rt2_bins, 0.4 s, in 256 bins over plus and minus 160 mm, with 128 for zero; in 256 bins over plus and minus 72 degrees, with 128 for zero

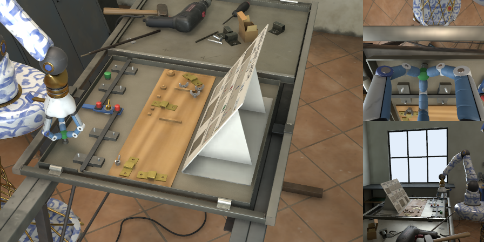R 349 -133 931, 1 0 -100, 50 87 0, 16, tips 0 -16 132, 14 8 131, -15 8 132. Base. Camera 1014 -1362 2024, -20 77 -61, 97 26 1

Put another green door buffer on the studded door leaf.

0 127 129 123 128 128 128 252 128 128 128 128 128 128 128 128 128 128 128 128
